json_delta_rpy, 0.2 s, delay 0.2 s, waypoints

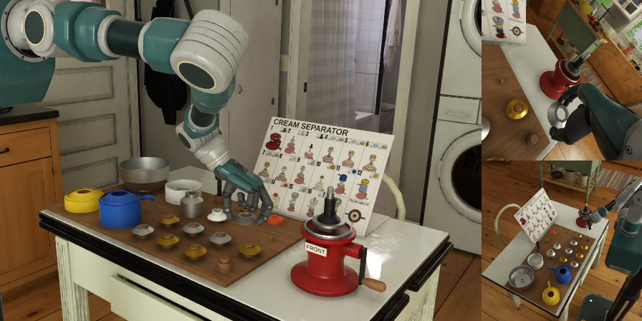R 326 -417 915, 0 -1 -100, 43 -90 1, 52, tips 16 13 124, 24 80 126, 6 81 126, -10 41 61, -22 40 55. Camera -517 -962 1329, 80 53 -27, 56 -83 2

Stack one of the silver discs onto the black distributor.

{"arm": {"position": {"x": 31.6, "y": -54.5, "z": 72.7}, "rotation": {"roll": 0.1, "pitch": 0.1, "yaw": -1.1}, "grip": 0.40, "thumb": {"thumb_x": -0.1, "thumb_y": 1.5, "thumb_z": 0.1}, "index": {"index_x": -0.2, "index_y": -1.8, "index_z": -0.1}, "middle": {"middle_x": 0.0, "middle_y": -2.1, "middle_z": -0.3}, "ring": {"ring_x": 0.0, "ring_y": -0.5, "ring_z": 1.6}, "little": {"little_x": 0.6, "little_y": -1.1, "little_z": 1.6}}}
